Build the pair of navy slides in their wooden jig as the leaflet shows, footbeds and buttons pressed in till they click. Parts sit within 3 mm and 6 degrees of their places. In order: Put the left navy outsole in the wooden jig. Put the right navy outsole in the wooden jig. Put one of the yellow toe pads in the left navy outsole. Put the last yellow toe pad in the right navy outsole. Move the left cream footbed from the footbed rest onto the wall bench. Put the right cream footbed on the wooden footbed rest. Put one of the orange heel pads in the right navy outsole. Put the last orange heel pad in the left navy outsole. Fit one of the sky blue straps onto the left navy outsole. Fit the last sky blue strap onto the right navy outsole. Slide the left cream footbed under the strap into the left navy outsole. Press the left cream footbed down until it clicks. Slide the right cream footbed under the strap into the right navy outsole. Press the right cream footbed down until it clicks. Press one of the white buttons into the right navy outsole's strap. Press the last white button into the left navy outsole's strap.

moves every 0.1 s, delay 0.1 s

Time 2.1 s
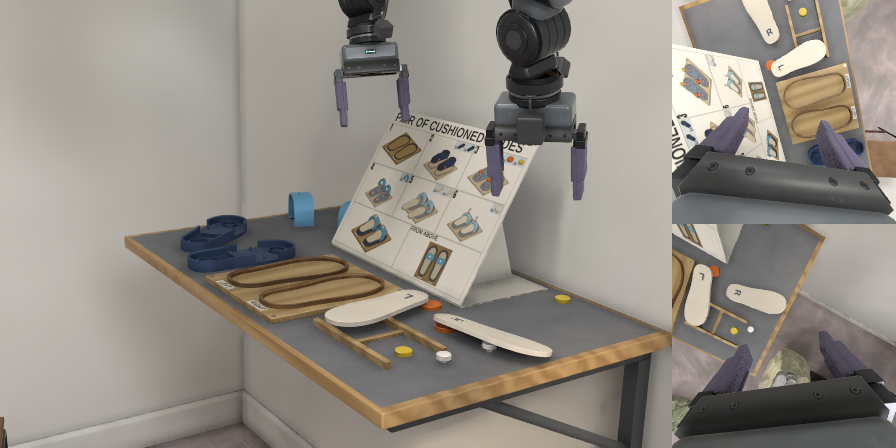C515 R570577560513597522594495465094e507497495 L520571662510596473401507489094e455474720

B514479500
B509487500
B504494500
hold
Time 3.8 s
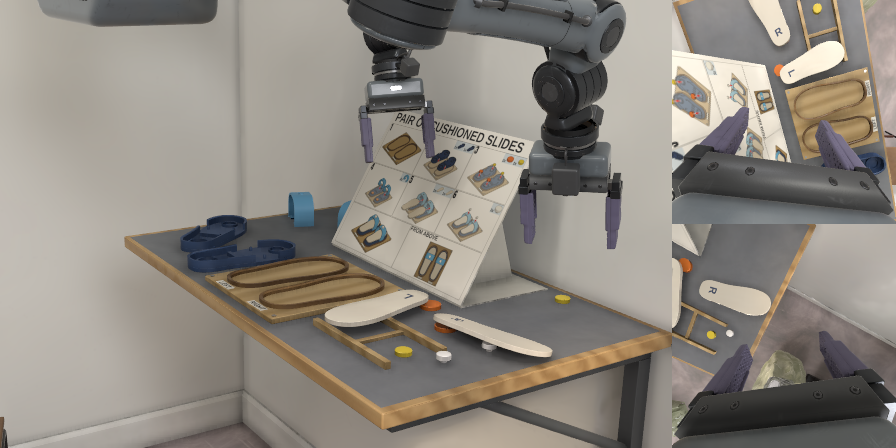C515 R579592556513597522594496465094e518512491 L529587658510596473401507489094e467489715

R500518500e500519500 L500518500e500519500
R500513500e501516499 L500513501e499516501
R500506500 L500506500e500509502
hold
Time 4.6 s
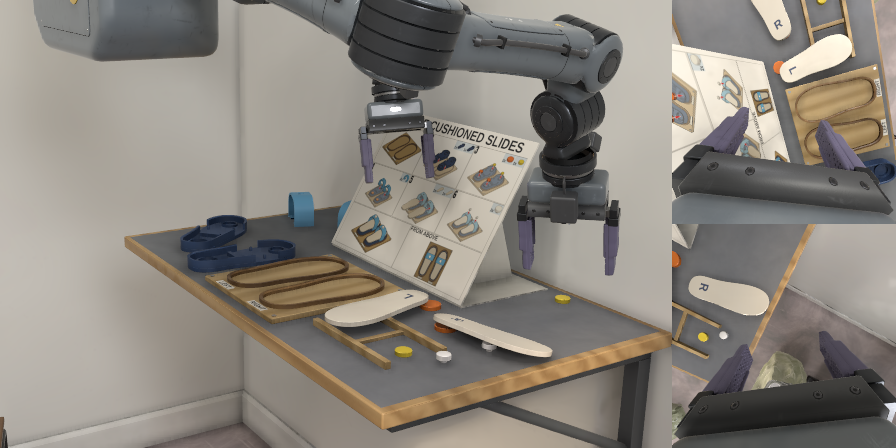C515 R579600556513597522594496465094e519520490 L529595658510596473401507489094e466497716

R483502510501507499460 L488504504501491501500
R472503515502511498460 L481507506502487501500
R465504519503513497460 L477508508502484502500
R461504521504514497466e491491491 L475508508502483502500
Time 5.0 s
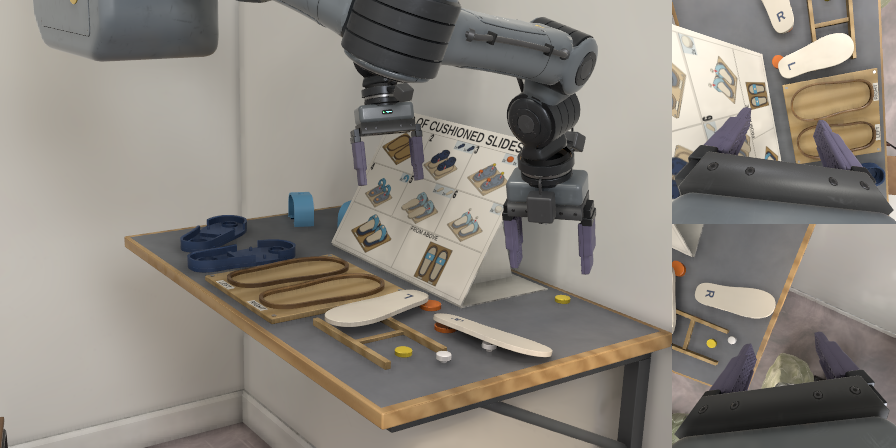C515 R572601560517596522590494456076e516517488 L524597659512596476403506477086e463499719

R461504522505515497500e490501494 L475509509502482501500
R461505522505515497500e489511496 L474509509502482501500
R461504521505515497500e488519498 L474508508502482501500
R461504521505515497500 L475508508502482500500
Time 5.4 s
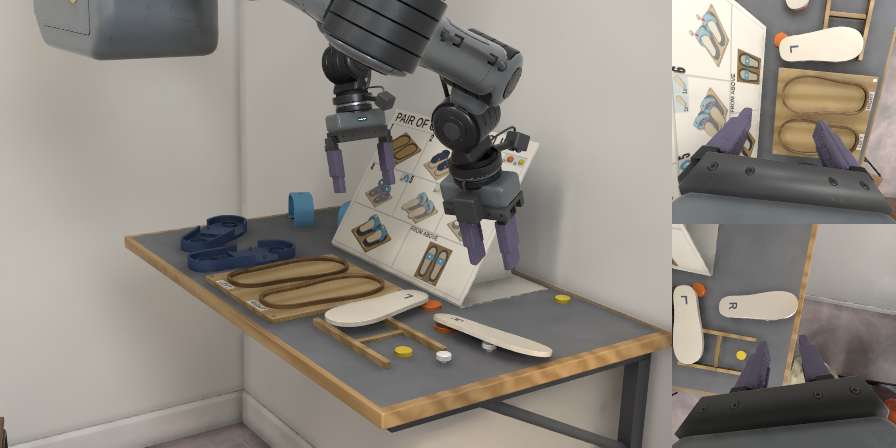C515 R554603569527594523577494437042e512517485 L513600663516597483413505452086e457502725

R462504521506514497500 L475509508501483500500
R464504520506513498500 L475509509501483500500
R467503517505512498500 L475508508501482500500
R476502514504509498500 L475508508501482499500
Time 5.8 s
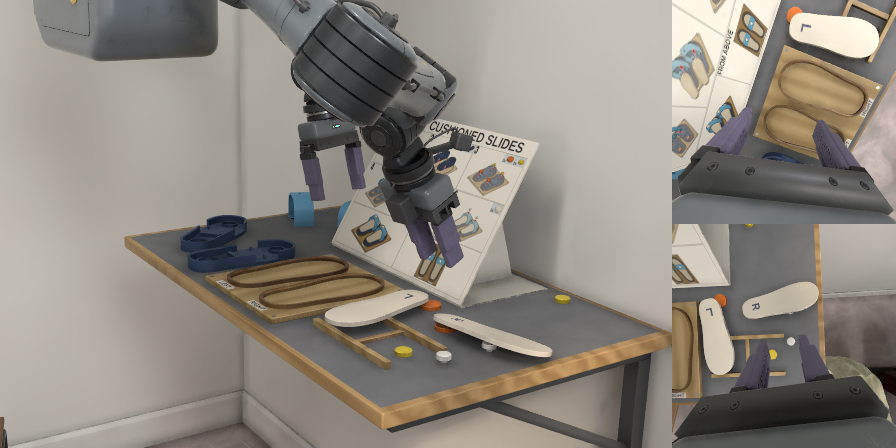C515 R538605578536590524561497421042e505529485 L502604667519598489429507430086e450505729

R484502509503505499500 L475508508501482499500
R492501504 L475508508501482499500
R498500501500501500500 L475508508500482498500
L475508508500483498500
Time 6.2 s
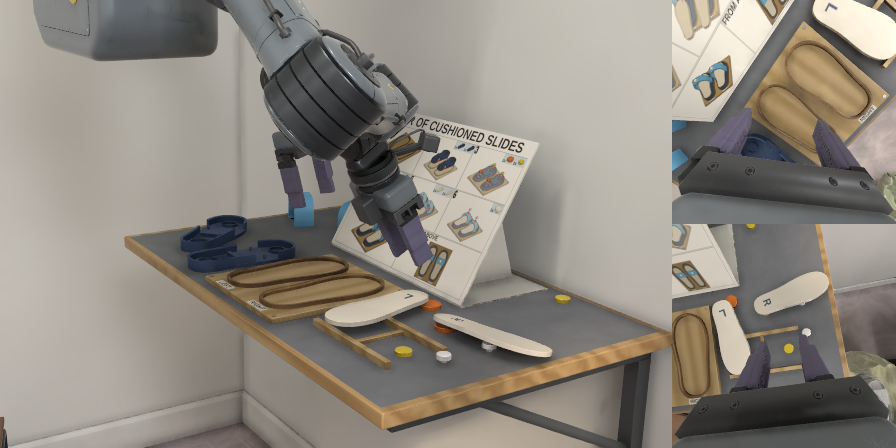C515 R530605583540588525553500415042e499536486 L491607671523597497451509413086e443509733

L474508509500483498500
L475508508500482497500
L475509508500482497500e485507505
L475508508500483497500
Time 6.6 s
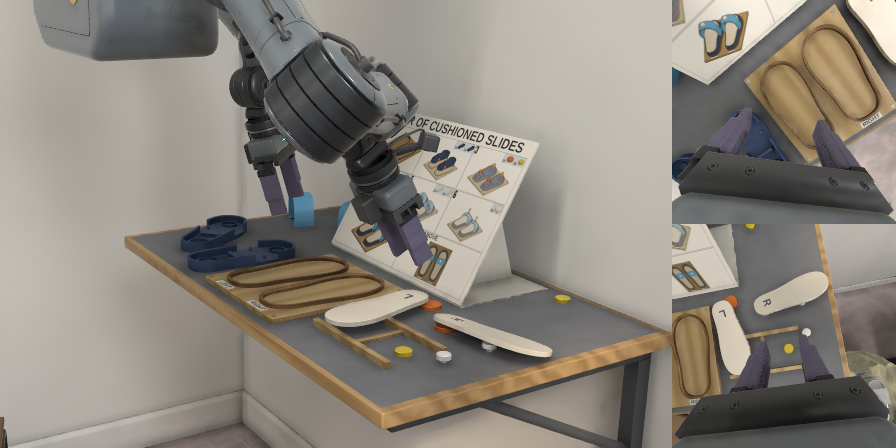C515 R530605583540588524553500415042e499537486 L479611674527596503477510403086e435513736

L475508508500483496500
L474509508499482496500
L474509508499482496500
L475509509499483495500
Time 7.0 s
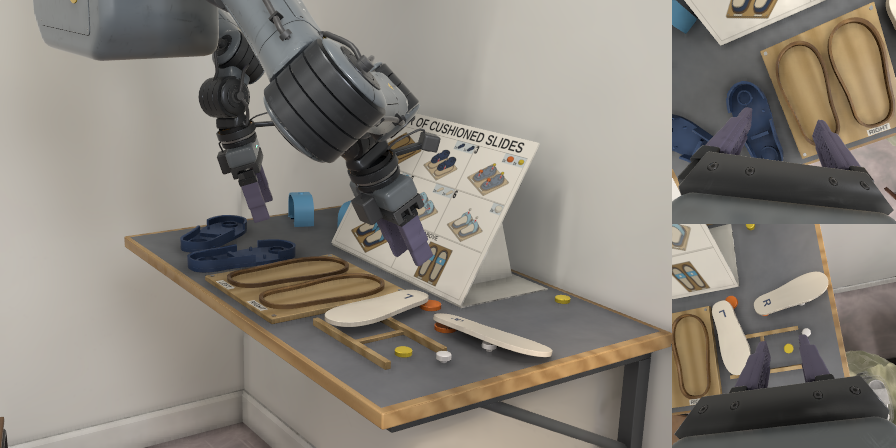C515 R530605583540589524553500415042e499536486 L468614678530595510505509401086e426517738

L476509508499484495500
L477509507499485496500e461507504
L481509505499487496500e461505503
L483509504499489496500
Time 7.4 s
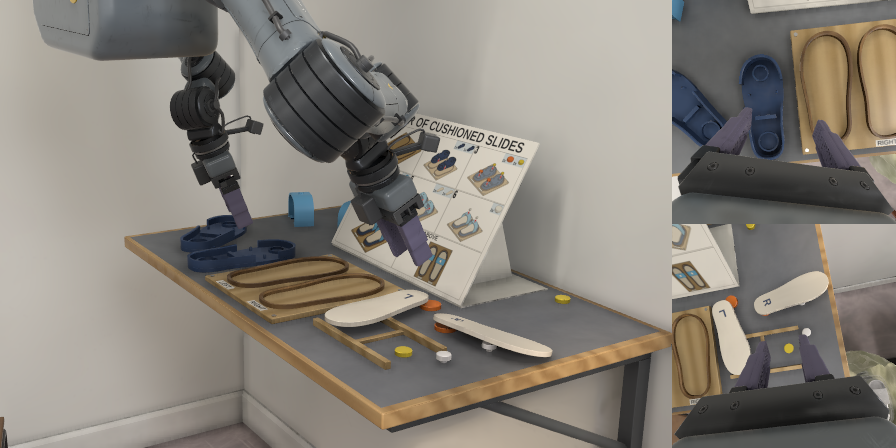C515 R530605583540588524553500415042e499536486 L457619681533593517530507405086e411521740

L485509504499490495500
L487509505499490495500e502498501
L488510507499490496500e494509497
L490512505499492497500e491515495
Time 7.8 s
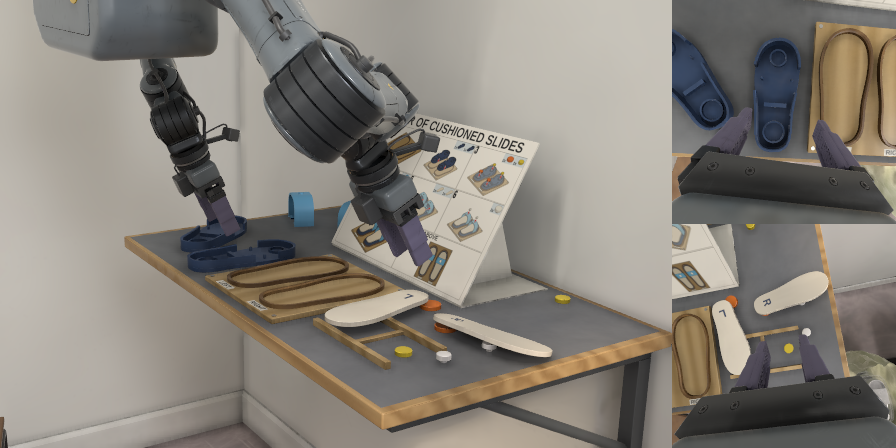C515 R530605583540588524553500415042e499536486 L450623683535591521546503411086e404521741

L493511504500495497500e495515495
L498507502500497498500e497511496
L501504501e495506498
L501502500e494504499
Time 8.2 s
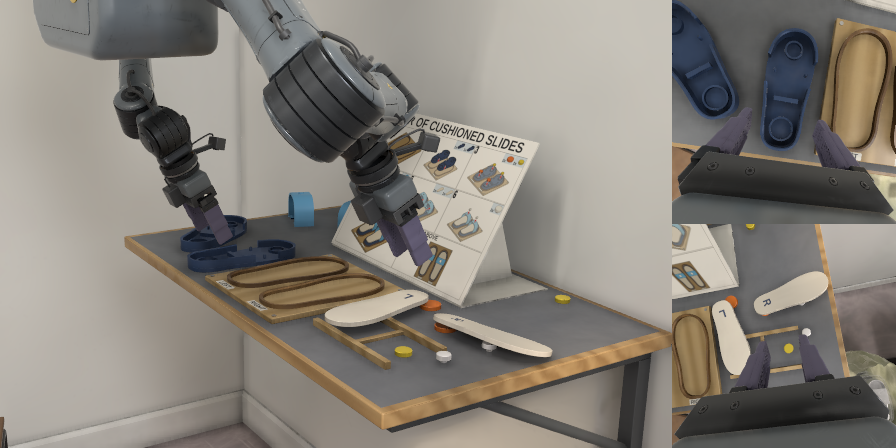C515 R530605583540589524553500415042e499536486 L446627685536590524553501415086e401527739

L500501500e494503499
hold
L501500500
hold
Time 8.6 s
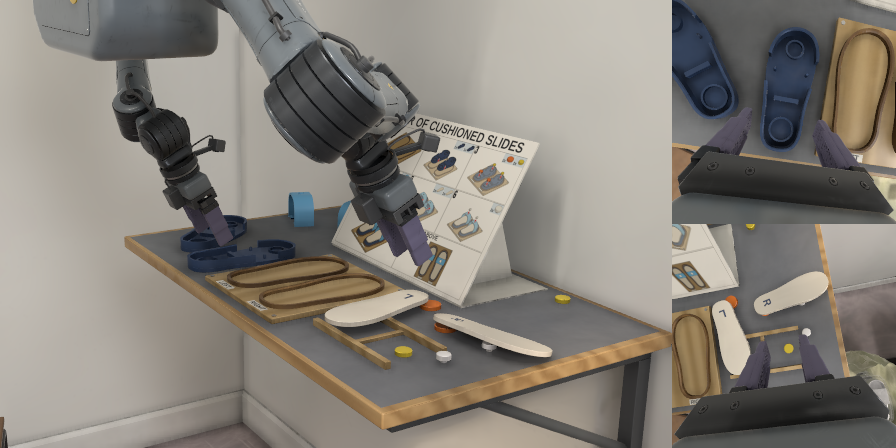C515 R530605583540588524553500415042e499537486 L446628685536590524554501416086e398528738

hold
L500508500e496505498
L500516500499501499500e493510495
L499520500e492512494
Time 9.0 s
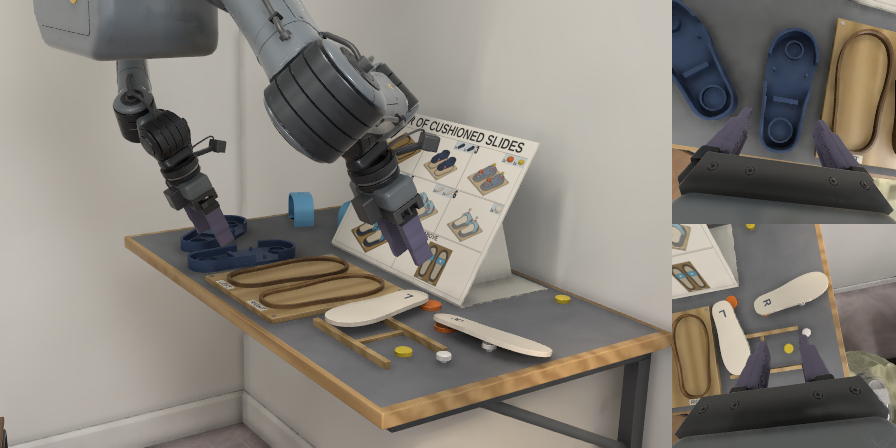C515 R530605583540588524553500415042e499536486 L446629685537590524554501416086e398529738

L500518501e493512494
L500516500e495511495
L500512500e497509495
L500507500e498505497
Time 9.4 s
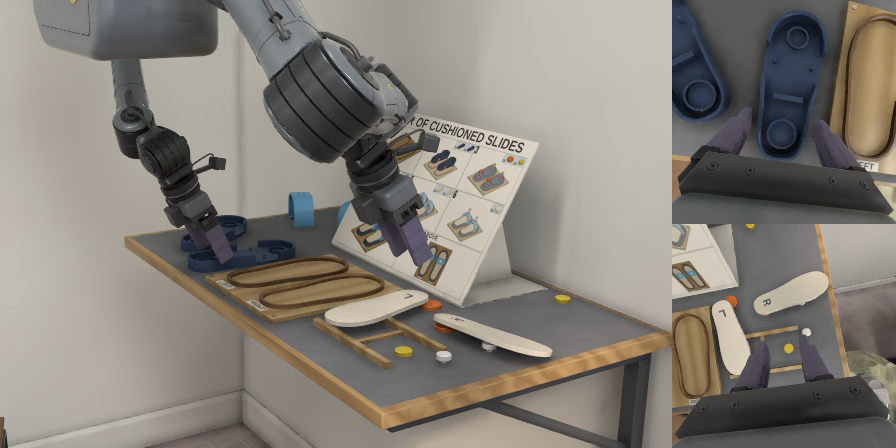C515 R530605583540588524553500415042e499537486 L446637685537590523553500415086e395534735

hold
hold
L500499500500500500473
hold
L500500500
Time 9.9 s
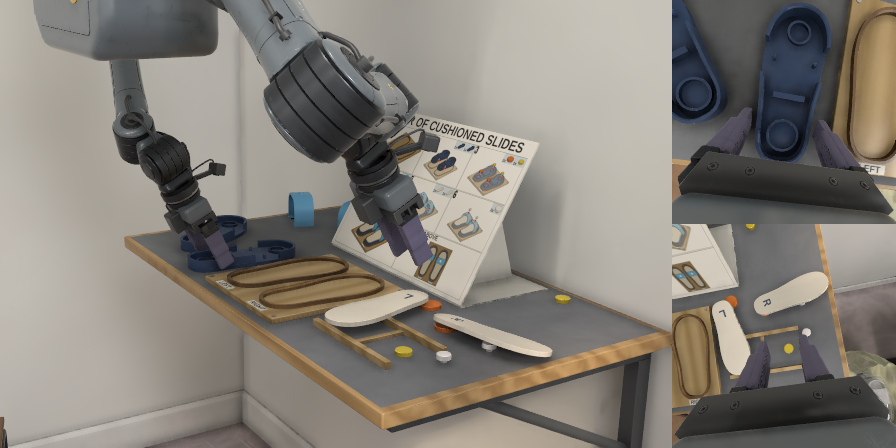C515 R530605583540588524553500415042e499536486 L446639685537590523553500415086e395535735

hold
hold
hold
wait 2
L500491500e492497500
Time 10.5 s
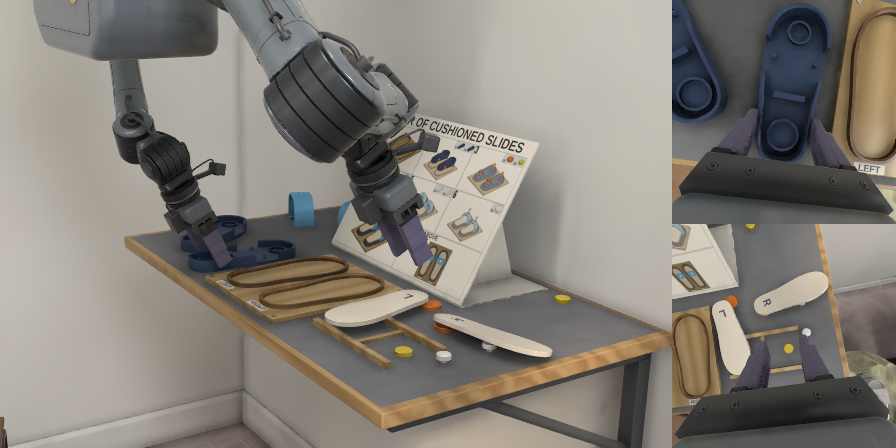C515 R530605583540588524553500415042e499536486 L446639685537590523553500415071e395535735

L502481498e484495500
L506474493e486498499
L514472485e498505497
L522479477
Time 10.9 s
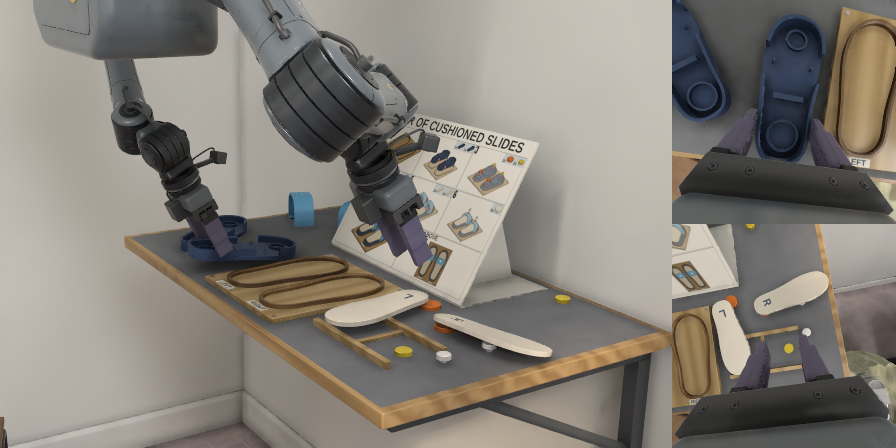C515 R530605583540589524553500415042e499536486 L447632684537590523553500415072e390534735

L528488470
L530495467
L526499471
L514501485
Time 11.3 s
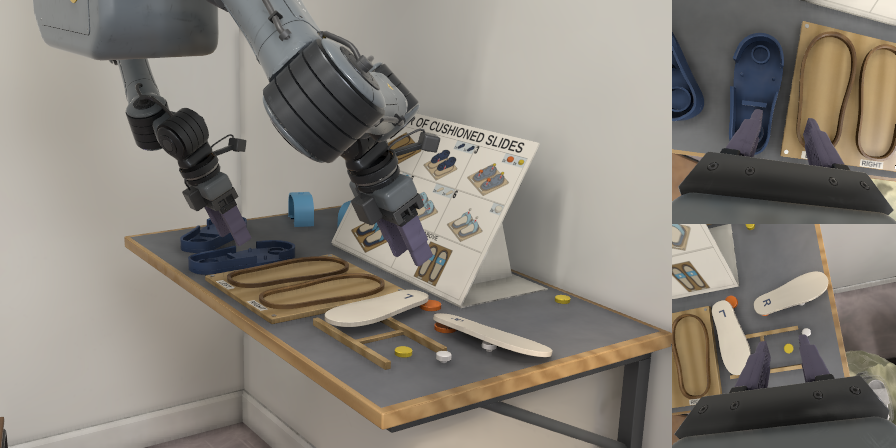C515 R530605583540588524553499415042e499536486 L459625672537590523553500415059e400543731

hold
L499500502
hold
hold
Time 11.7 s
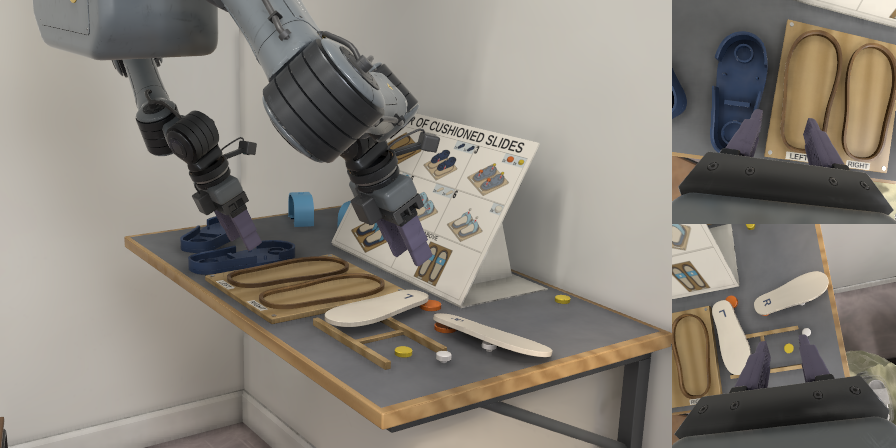C515 R530605583540588524553500415042e499536486 L462626668537590523553500415059e403546728

L494499505500499500527
L487498512
L481498520500498500500
L476499524500498500500
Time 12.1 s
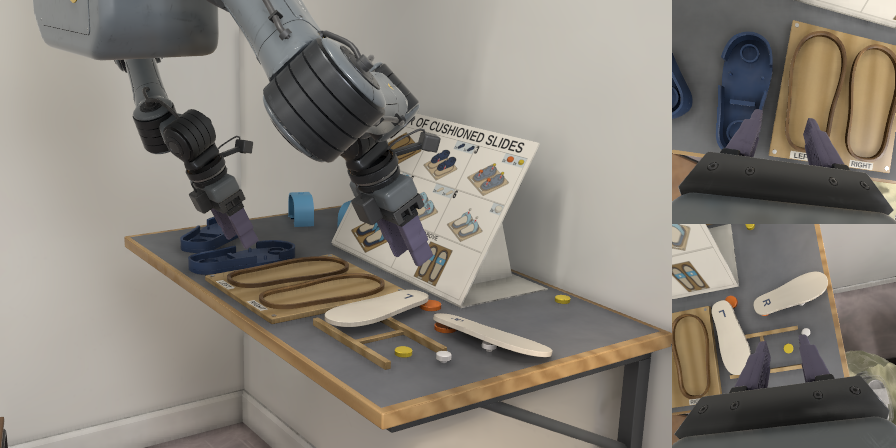C515 R530605583540588524553500415042e499536486 L460625670537590523554500416059e403543731

L475501524500498500500e476484508
L477503521500498500500e466491502
L483506514500498501500e472495499
L492506509e484497498
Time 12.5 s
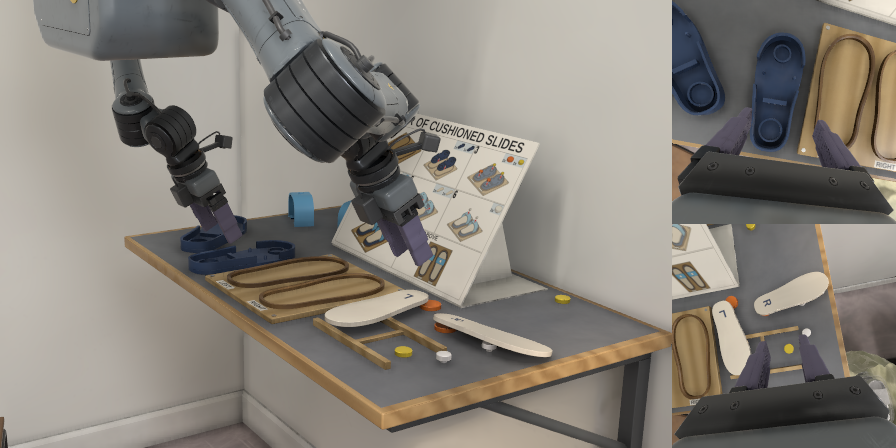C515 R530605583540588524553500415042e499536486 L449626680536590524556499417086e393536734

L498505504e493500498
L499503501
hold
hold
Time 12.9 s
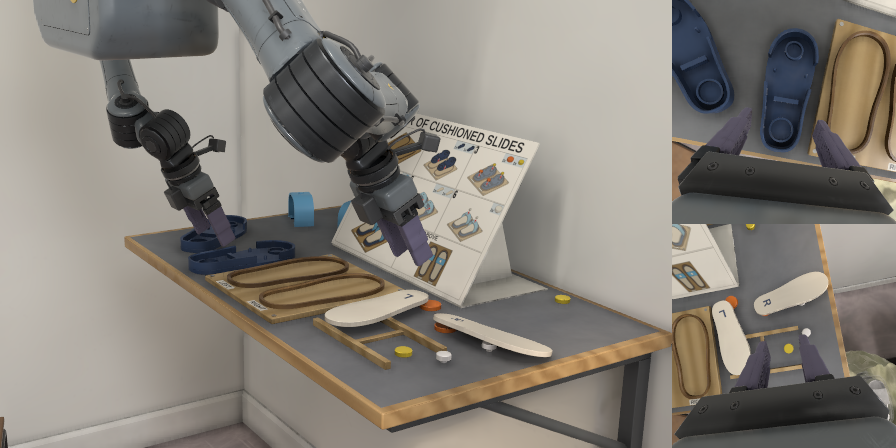C515 R530605583540588524553500415042e499536486 L447628683536590525557500418086e388535734

hold
L501509500
L501517500
L501519499501500499500
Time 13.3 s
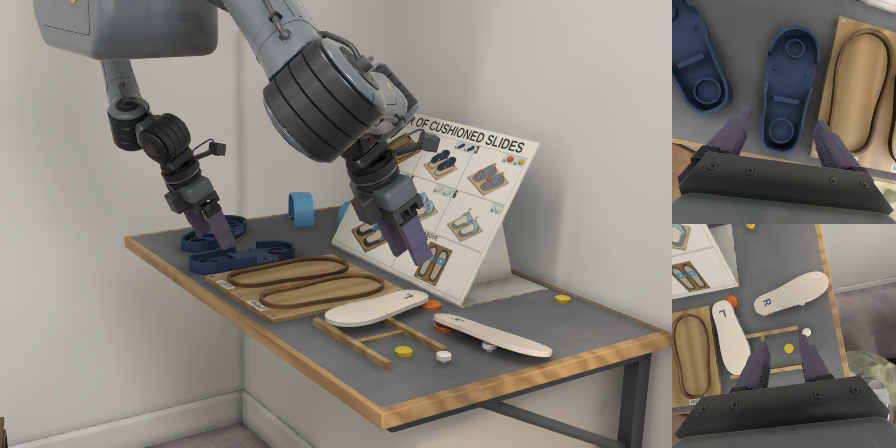C515 R530605583540588524553500415042e499536486 L447630683536590525557500418086e389536734

L500518499
L499517499500500500500
L500513501
L500507501
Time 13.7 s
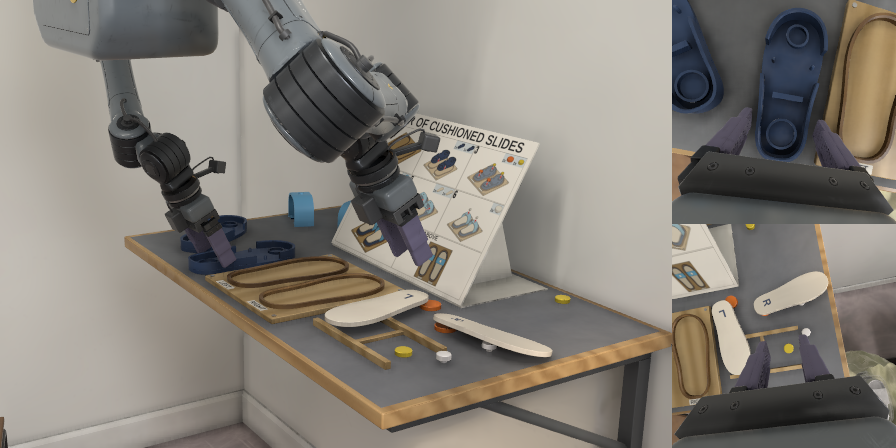C515 R530605583540588524553499415042e499536486 L447638682536590526557500418086e391540732

hold
hold
L500500500500500500473
hold
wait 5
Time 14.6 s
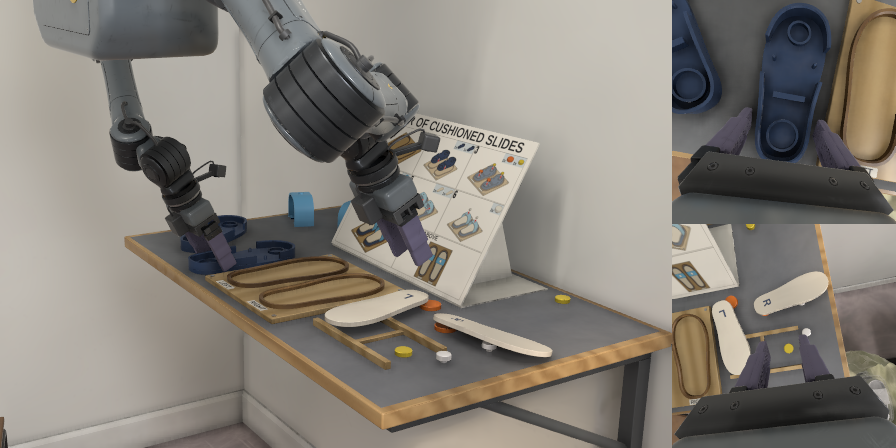C515 R530605583540588524553500415042e499536486 L447639683536590526557500418086e391541731

hold
hold
hold
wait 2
L500488499
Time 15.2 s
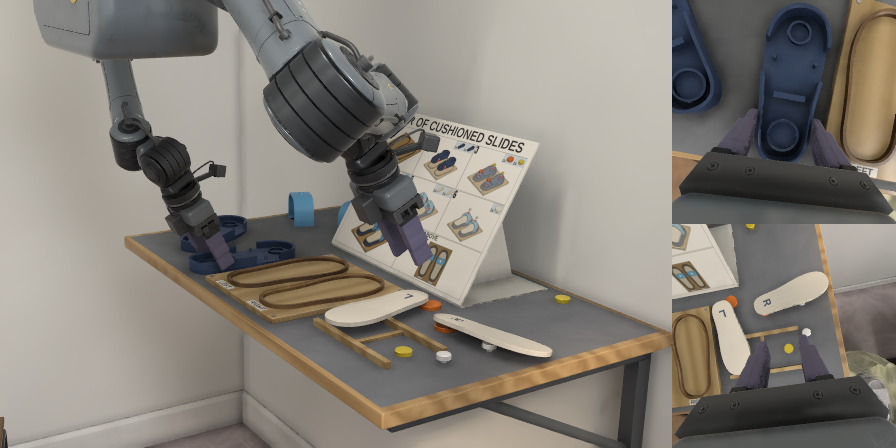C515 R530605583540588524553500415042e499536486 L447639683536590526557500418071e391541731

L503476497
L511471490500501500500
L521472480
L530481470500502500500
